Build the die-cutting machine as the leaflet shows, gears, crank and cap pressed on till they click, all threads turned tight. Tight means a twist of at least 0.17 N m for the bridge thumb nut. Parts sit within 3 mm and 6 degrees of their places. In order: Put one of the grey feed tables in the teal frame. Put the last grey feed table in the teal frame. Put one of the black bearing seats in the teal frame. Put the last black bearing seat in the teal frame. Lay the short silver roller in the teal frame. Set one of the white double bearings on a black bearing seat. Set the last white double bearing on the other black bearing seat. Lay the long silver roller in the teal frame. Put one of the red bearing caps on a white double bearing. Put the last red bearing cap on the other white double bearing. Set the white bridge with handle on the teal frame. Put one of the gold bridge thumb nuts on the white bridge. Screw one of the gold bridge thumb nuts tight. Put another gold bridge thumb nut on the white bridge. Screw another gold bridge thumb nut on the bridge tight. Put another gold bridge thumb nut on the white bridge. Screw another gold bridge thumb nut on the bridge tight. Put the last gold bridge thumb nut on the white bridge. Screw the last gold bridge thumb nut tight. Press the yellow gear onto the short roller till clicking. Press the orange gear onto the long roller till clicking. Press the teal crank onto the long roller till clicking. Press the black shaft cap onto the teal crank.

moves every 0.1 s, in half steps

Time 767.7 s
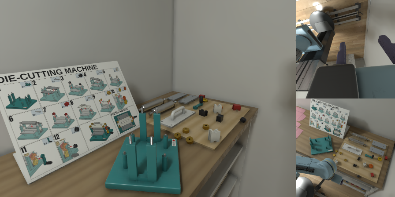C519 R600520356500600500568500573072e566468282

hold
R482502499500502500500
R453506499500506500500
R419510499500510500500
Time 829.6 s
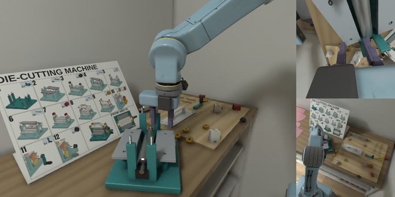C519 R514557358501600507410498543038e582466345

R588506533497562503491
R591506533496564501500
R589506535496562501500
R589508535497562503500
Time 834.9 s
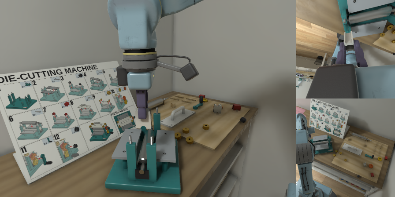C519 R494538330500600500512500599019e573466334

R493546496
R501528499
hold
R500500500
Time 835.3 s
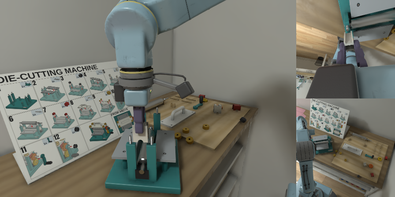C519 R493545329500600500512500599019e570467335

hold
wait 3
R500502500
R499506501
R499510501
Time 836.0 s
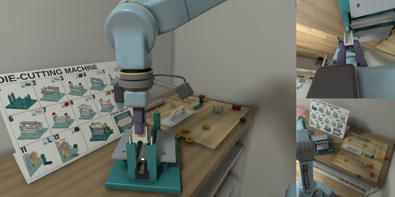C519 R493546329500600500512500599019e570467335

R500512500
R500510500499500501500
R500506500
R500506500
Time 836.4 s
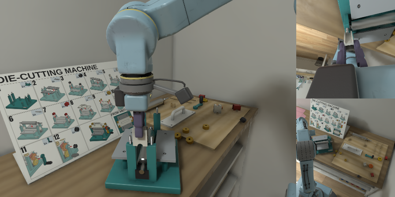C519 R493548329499600500512500599019e569468336

R500506500
R500506500
R500506500
R500508500
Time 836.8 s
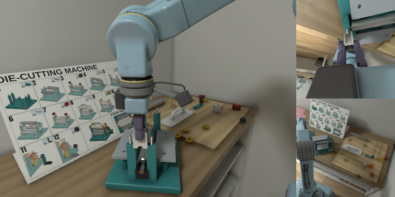C519 R493549329499600500512500599019e569468336

R500510500
R500510500
R500510500
R500510500
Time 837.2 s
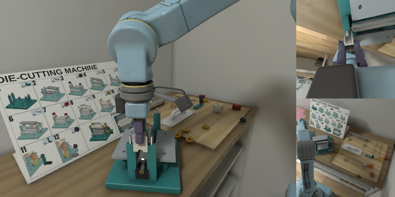C519 R493552329499600500512500599019e568469336

R500510500
R500510500
R500512500
R500512500
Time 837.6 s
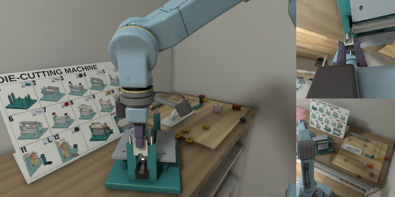C519 R493554329499600500512500599019e567469337

R500510500
R500510500
R500512500
R500510500
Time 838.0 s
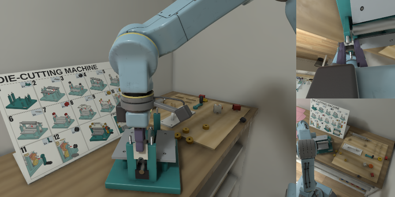C519 R493556329500600500512500599019e566470338

R500510500
R500510500
R500510500
R500510500
